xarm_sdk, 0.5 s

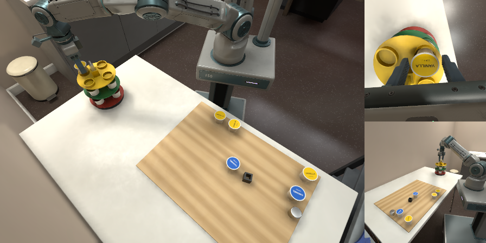R 351 -591 190, 0 1 -100, -66 -75 -1, 60. Base. Camera 862 5 743, -52 -16 -84, -26 97 -3
arm.set_servo_cartesian([350.6, -591.5, 190.5, -179.7, 0.4, -41.4])
arm.set_gripper_position(466)
base.move(0.0, 0.0, 0.0)

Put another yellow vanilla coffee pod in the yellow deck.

arm.set_servo_cartesian([357.7, -556.2, 254.6, -179.6, -0.1, -41.3])
